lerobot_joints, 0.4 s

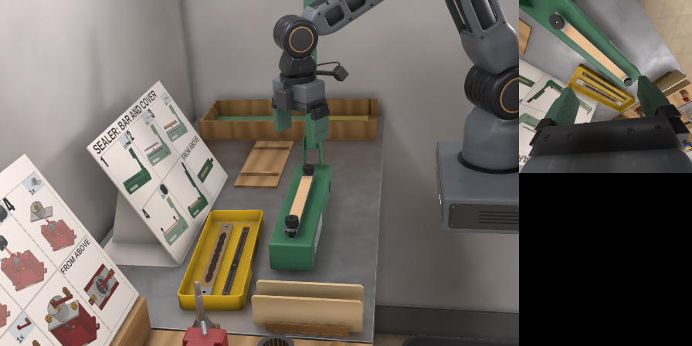R joints -27 18 98 0 65 155, 460 204 1091, -1 0 -100, -79 62 1, 94. Torso joints 542. Base. Camera 271 1387 1559, 21 -88 -42, -98 -20 -8
{"j1.pos": -26.9, "j2.pos": 18.1, "j3.pos": 97.5, "j4.pos": 0.3, "j5.pos": 64.8, "j6.pos": 154.8, "grip.pos": 99, "t1.pos": 541.8, "forward.pos": 0.0, "left.pos": 0.0, "turn_left.pos": 0.0}

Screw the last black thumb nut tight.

{"done": true}
